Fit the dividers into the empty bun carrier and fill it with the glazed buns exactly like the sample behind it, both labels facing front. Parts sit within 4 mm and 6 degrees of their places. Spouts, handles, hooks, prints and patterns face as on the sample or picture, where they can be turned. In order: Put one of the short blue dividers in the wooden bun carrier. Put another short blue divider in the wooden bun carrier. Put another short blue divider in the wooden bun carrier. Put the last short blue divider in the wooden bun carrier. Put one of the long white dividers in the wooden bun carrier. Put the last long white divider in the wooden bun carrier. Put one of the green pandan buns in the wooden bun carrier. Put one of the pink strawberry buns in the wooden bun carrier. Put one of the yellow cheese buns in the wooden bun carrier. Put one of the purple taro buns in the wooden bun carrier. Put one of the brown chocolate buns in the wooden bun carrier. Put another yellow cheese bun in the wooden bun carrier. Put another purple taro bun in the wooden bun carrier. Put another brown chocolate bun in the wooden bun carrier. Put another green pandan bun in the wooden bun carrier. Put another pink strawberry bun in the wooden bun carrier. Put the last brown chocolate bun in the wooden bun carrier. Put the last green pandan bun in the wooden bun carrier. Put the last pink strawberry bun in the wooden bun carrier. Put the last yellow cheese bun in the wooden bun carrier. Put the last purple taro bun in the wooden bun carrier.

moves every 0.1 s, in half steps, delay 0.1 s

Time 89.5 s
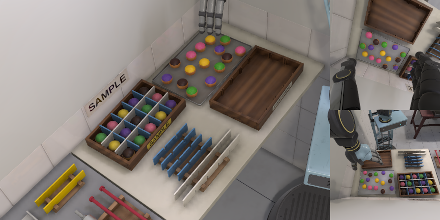C551 R511803604499600500468500405152t500408676i530590678m500590678r470590678e586685531

hold
R497500497
R494500499 B499500498
R490500498500498500500 B497500495
R488500497 B496500492
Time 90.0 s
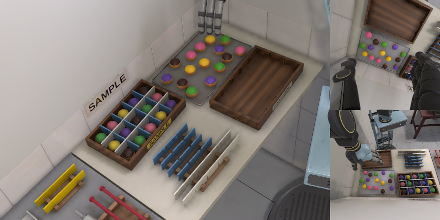C551 R510803604500600500468500405152t500408676i530590678m500590678r470590678e586685532

R484500497 B495500490
R477500495500498500500 B494500488
R471500492500496500500 B493500486
R468498489500496500500 B492500485
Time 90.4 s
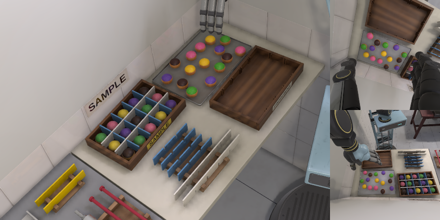C551 R513803606500600500466500406152t500408676i530590678m500590678r470590678e588686533

R462498486500494500500 B491500484
R459500483500494500500 B491500483
R459500483500494500500 B491500482
R457500482500494500500 B491500483
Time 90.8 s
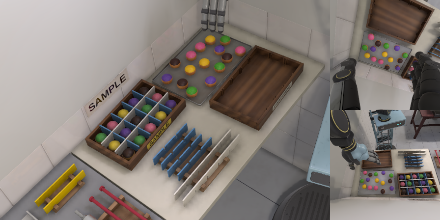C551 R514803607500600500465500406152t500408676i530590678m500590678r470590678e591687535

R457500482500494500500 B491500483
R455500480500494502500 B491500484
R457500480500494502500 B492500485
R460500479500494500500 B493500486
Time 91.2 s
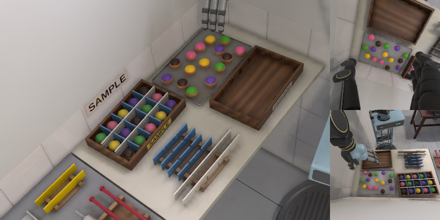C551 R514803608499600500465500406152t500408676i530590678m500590678r470590678e593689536

R462500479500494500500 B494500488
R467502482500494500500 B494500490
R473500484 B496500493
R478498487502496500500 B497500495
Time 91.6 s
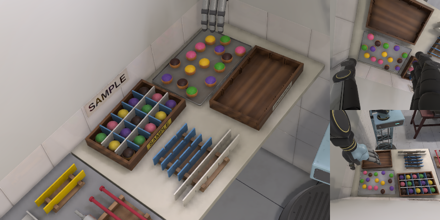C551 R513804606500600500466500406152t500408676i530590678m500590678r470590678e594689537

R482500488
R490500490500498500500
R492498492500498500500
R493500494
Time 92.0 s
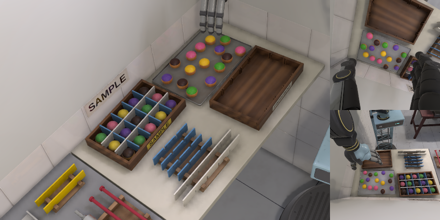C551 R511803604500600500467500406152t500408676i530590678m500590678r470590678e594690536

hold
hold
hold
hold
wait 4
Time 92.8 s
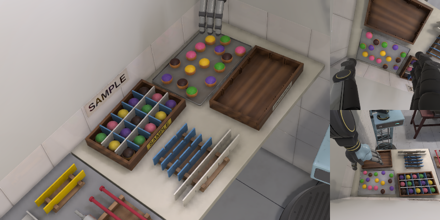C551 R511803604500600501467500405152t500408676i530590678m500590678r470590678e593690536

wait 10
R500504500
R500516500e500516500
R500530500e500532500
R500544500e500542500
R500552500e497544503
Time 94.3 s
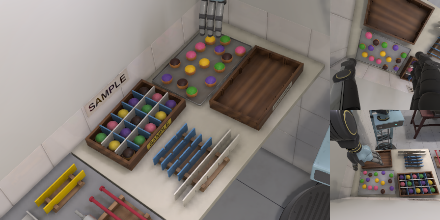C551 R511807604500600500467500405152t500408676i530590678m500590678r470590678e593693536

R500550500e500544502
R500544500e500542500
R502540498e500540498
R500538498e500540498
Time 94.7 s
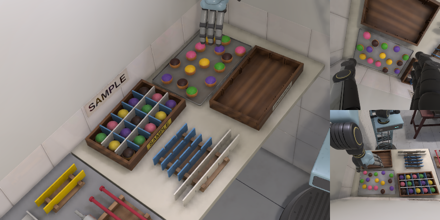C551 R511818604500600501467500405152t500408676i530590678m500590678r470590678e593702537

R500540500e500542500
R500540500e500542500
R500540500e500542500
R500532500e502540498
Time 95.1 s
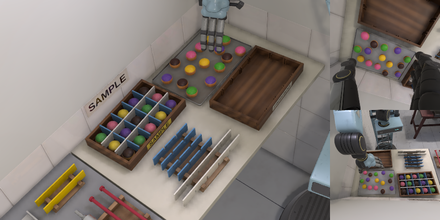C551 R511827604500600501467500405152t500408676i530590678m500590678r470590678e593713537

R500520500e503530497
hold
hold
hold
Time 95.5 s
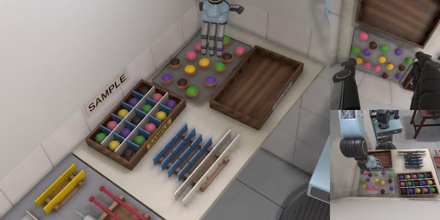C551 R511831604500600501467500405152t500408676i530590678m500590678r470590678e593717536

hold
R500500500
R498500491t500503500i500497500m500497500r500497500
R493502476500502500500t500507500i500493500m500493500r500493500
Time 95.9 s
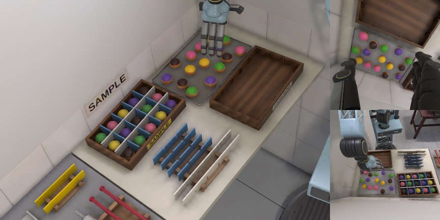C551 R510831603500600500467500405152t500408676i530590678m500590678r470590678e593717536

R488506452500510500500t500510500i500490500m500490500r500490500
R483508431498520502500t500511500i500490500m500490500r500490500
R480510422498530502500t500509499i500490499m500490499r500490499
R480510424496536501500t500508499i500490499m500490499r500490499
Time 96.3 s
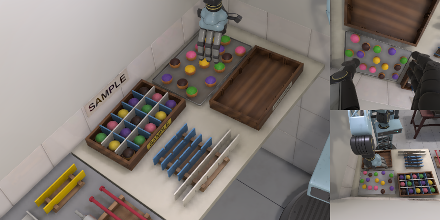C551 R507832590499600500455499411133t500420676i530577679m500577679r470577679e593714530

R481510428496538501500t500506500i500489500m500489500r500489500
R482508433495538503500t500506500i500489500m500489500r500489500
R483508431495538503500t500507500i500489500m500489500r500489500
R483510429495538503500t500508500i500489500m500489500r500489500
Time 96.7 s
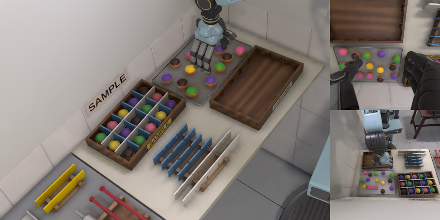C551 R503835575497600497431496428113t500427676i530564678m500564678r470564678e592712523

R483510431497538503500t500508499i500489500m500489500r500489500
R483508431497536503500t500509499i500488500m500488500r500488500
R483510431497536503500t500509500i500488500m500488500r500488500
R483510431497538503500t500510500i500488500m500488500r500488500
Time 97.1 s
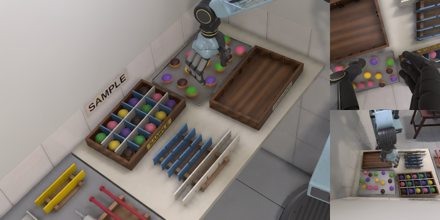C551 R499837560494600497414493450090t500437676i530550678m500550678r470550678e592710515

R483510431499538504500t500510500i500488500m500488500r500488500
R483510431499538506500t500511500i500488500m500488500r500488500
R483510431497538505500t500510500i500488500m500488500r500488500
R483510431497538503500t500511500i500488500m500488500r500488500
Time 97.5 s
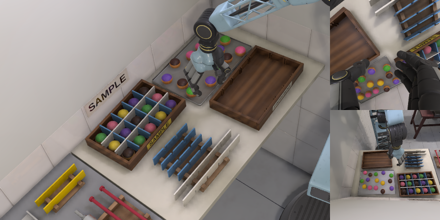C551 R495839545489599498403489477066t500448676i530537678m500537678r470537678e592708508

R481512430499538504500t500511500i500488500m500488500r500488500
R481512430501538504500t500512500i500488500m500488500r500488500
R483512431501538506500t500512500i500488500m500488500r500488500
R483512431499538506500t500512500i500495500m500495500r500495500
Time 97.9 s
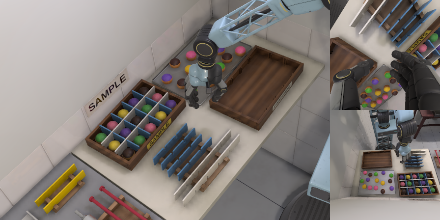C551 R491842530486599501401486505039t500460676i530523678m500523678r470523678e592707502

R483512431499538504500t500512500i500495500m500495500r500495500
R483510431501538504500t500512500i500497500m500497500r500497500
R483512429501538504500t500512500
R483512429501538504500t500502500i500499500m500499500r500499500
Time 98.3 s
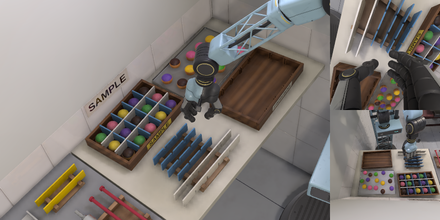C551 R488844515484599506407483533021t500473676i530518678m500518678r470518678e590706496

R481516430501538504500t500506498i500496499m500496499r500496499
R481520430503540505500t500502500i500499500m500499500r500499500
R481528426503534505500t500505500
R480540424502526502500i500501500m500501500r500501500
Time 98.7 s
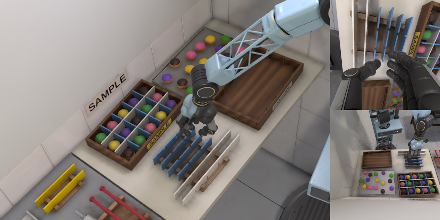C551 R484849500484598512420480556016t500477676i530516678m500516678r470516678e584708490

R483544437500516502500t500502500i500499500m500499500r500499500
R490540463t500508496i500496498m500496498r500496498
R497524487t500502500i500501500m500501500r500501500
R500510498500500500500
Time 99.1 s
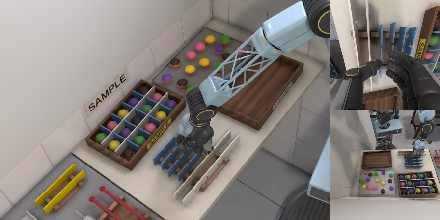C551 R481857490484598513424479562008t500482674i530514677m500514677r470514677e577710487

R500502500
hold
hold
hold
R500512500497500497500
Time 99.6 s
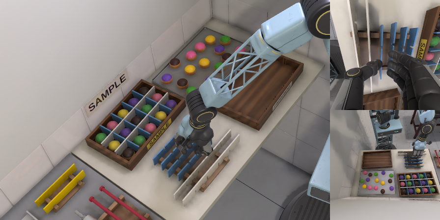C551 R481857490484598513424479562013t500481676i530517678m500517678r470517678e577710486

R500526498493500492500
R498540500493500492500
R498544498
R500538498498500500500
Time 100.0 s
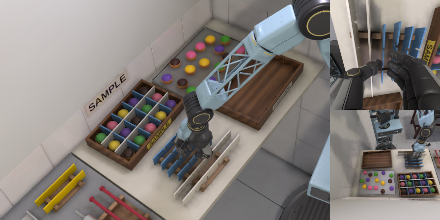C551 R481864490488599510424485563013t500481676i530517678m500517678r470517678e570713488

R500530500
R500516502
hold
hold
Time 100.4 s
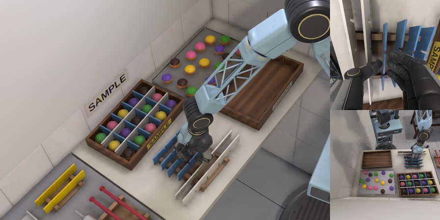C551 R481869490488599509424485563013t500481676i530517678m500517678r470517678e567715489

hold
hold
Rt500503500i500497500m500497500r500497500
R500502500t500505500i500496500m500496500r500496500
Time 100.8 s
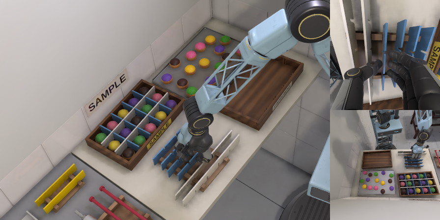C551 R481868490488599509424485563012t500481676i530517678m500517678r470517678e567715489

Ri500496500m500496500r500496500
Rt500505500i500495500m500495500r500495500
Rt500505500i500495500m500495500r500495500
Rt500505500
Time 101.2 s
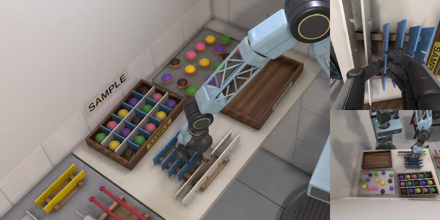C551 R481869490488599509424485563003t500486676i530512678m500512678r470512678e567715489

Rt500501500i500499500m500499500r500499500
R500498500t500506497i500498499m500498499r500498499
R500486500t500511494i500495497m500495497r500495497
R500466500t500515493i500493497m500493497r500493497
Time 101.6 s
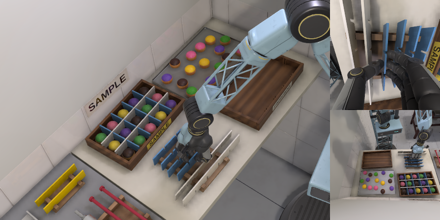C551 R481868490488599509424485563001t500487676i530511678m500511678r470511678e568715489

R502438500i500493497m500493497r500493497
R507420508i500493497m500493497r500493497
R525424534500502498500
R546444559500506498500
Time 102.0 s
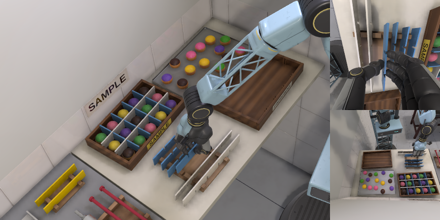C551 R483853493488599510424485563000t500488675i530511678m500511678r470511678e579709489

R559468576500516498500
R560486579500526500500
R558498578500532498500
R557500574502536498500
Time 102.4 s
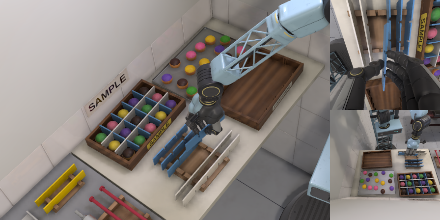C551 R496849509490599511436485575000t500488675i530511678m500511678r470511678e590706491

R555500574502538498500
R558500572502538498500
R555500574502538498500
R555502574500536498500
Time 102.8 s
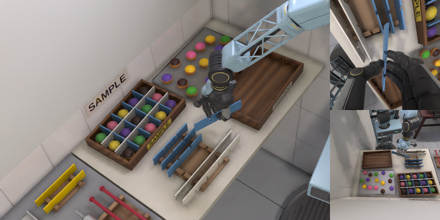C551 R508849525494599514459485590000t500488675i530511678m500511678r470511678e595704492

R555502574500536498500
R557502574503538497500
R558500572503538497500
R555500574502536498500
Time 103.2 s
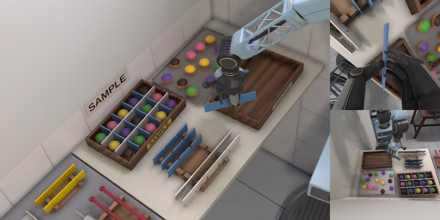C551 R520849541500599515485485598000t500488675i530511678m500511678r470511678e598704494

R555500574502536498500
R555500574500538498500
R553500573500538498500
R555500574500538498500
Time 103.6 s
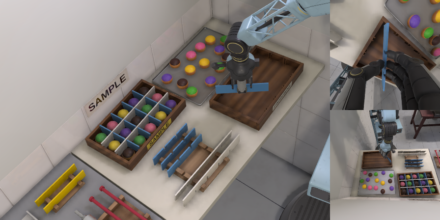C551 R532850557505599515512485598000t500488675i530511678m500511678r470511678e599704497

R557502574503536497500
R555502574503536497500
R555502574500536498500
R555500576500536498500
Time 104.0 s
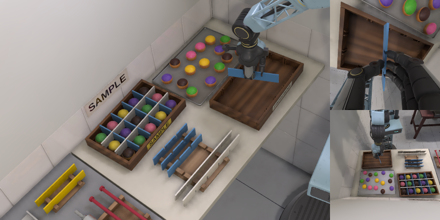C551 R544850573510599513539484591000t500488675i530511678m500511678r470511678e597705502

R558502578500534498500
R560506579500530498500e491510539
R559514576502520498500
R551520567502510498500
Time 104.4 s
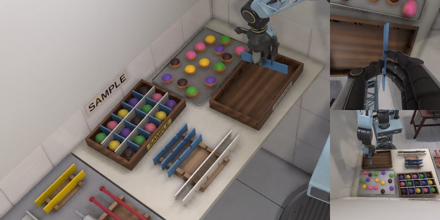C551 R557851590513599510557484581000t500488675i530511678m500511678r470511678e595707510

R532526542
R515528518
R505518503
R500508500
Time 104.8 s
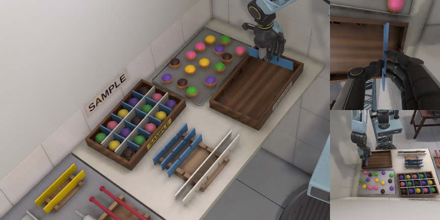C551 R561857596514598510558483580000t500488675i530511678m500511678r470511678e592709515

hold
hold
hold
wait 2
R500502498500500502500
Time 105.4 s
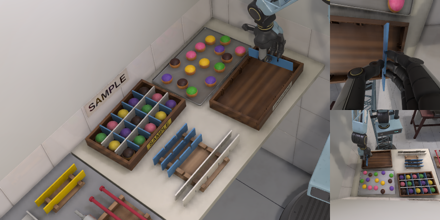C551 R561857596514598511558483580000t500488675i530511678m500511678r470511678e591710515

R501506496497500503500
R501508496
R500508498
R500508500
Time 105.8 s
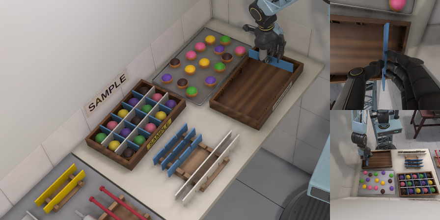C551 R561858595513599509558485580000t500488675i530511678m500511678r470511678e591710515

R500510500
R498510502
R498510502
R498510502
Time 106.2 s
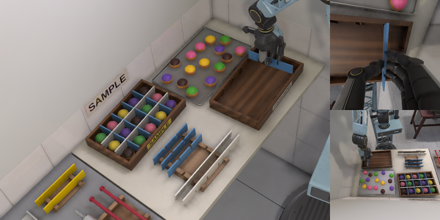C551 R561861596513599509558485580000t500488675i530511678m500511678r470511678e590711517

R500514500502500500500
R502520498503500503500
R503526497505500505500
R503526497503500505500
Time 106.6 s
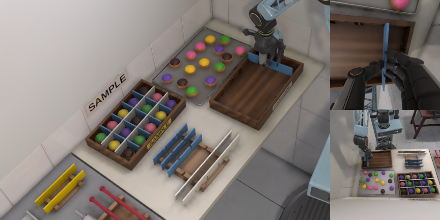C551 R561865595511599511558484580000t500488675i530511678m500511678r470511678e589711518

R502522498503500505500
R502516500
R500510500
hold
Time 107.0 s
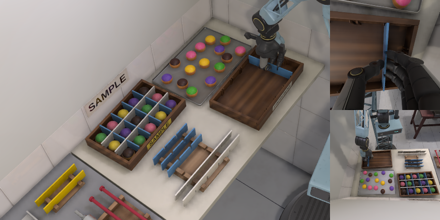C551 R561869595509599513559485579000t500488675i530511678m500511678r470511678e588712519

R500502500
hold
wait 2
R500500500t500507497i500496499m500497499r500496499
Rt500499500i500499500m500499500r500499500
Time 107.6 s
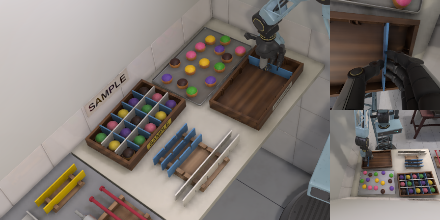C551 R561869595509599513559485579000t500487676i530511678m500511678r470511678e588712519

Ri500501500m500501500r500501500
hold
Rt500499500i500501500m500501500r500501500
Ri500502500m500501500r500502500
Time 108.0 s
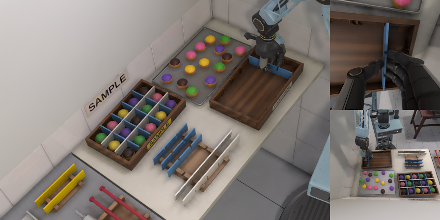C551 R561869595509599513559485579003t500486676i530512678m500512678r470512678e588712519

Rt500496500i500505500m500505500r500505500
Rt500496500i500504500m500504500r500504500
hold
R500496500
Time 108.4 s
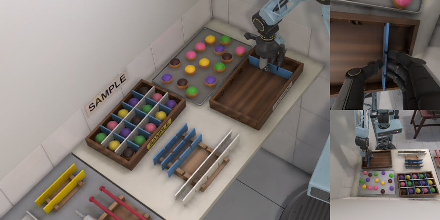C551 R561869595509599513559485579010t500482676i530516678m500516678r470516678e588712519

R500482500m500501500
R498464498i500501500r500501500
R487442485500498500500
R472430469500496500500
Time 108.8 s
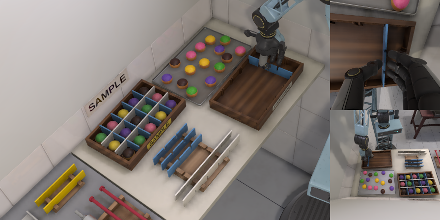C551 R560861594509599513558485580012t500481676i530517678m500517678r470517678e592709515

R454444447500486500500
R439468431500474498500
R433488424500466498500
R434496426500464500500
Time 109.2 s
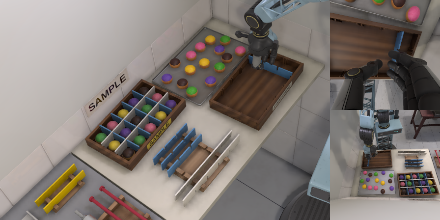C551 R549853581507599515544483588012t500481676i530517678m500517678r470517678e597706505

R436500427500462500500
R438500427500462500500
R436500427500462500500
R436500429500462500500
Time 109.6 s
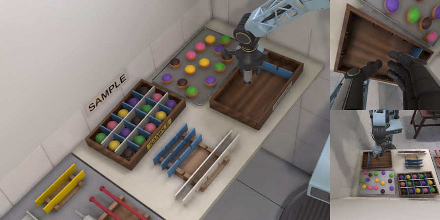C551 R535853565503598517518482597012t500481676i530517678m500517678r470517678e597705500

R436500429500460500500
R436500429500460500500
R438500427500462500500
R438502429500462502500
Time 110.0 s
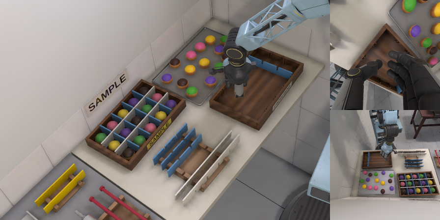C551 R521853549498598518489482598012t500481676i530517678m500517678r470517678e595705496

R438500429500462502500
R438498429500462502500
R436500429500462500500
R436500429500462500500
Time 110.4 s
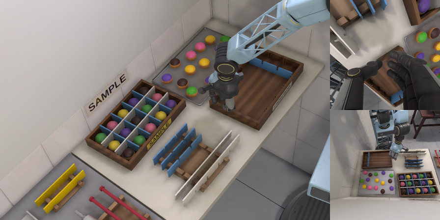C551 R508853534493598518462481590012t500481676i530517678m500517678r470517678e592706494

R438500429500462502500
R438500429500462502500
R438500429502462502500
R434500428502462502500
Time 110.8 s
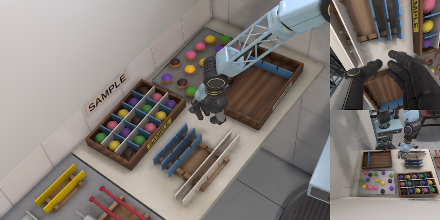C551 R494853518488598516438480576012t500481676i530517678m500517678r470517678e587707492

R433502424500466502500
R429502421500474502500
R431506423500484502500e453518498
R437510431
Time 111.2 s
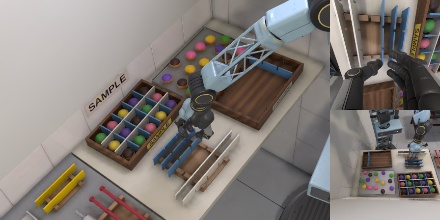C551 R479853501484598514424479562012t500481676i530517678m500517678r470517678e578710491

R455514455
R473516474
R488510489
hold
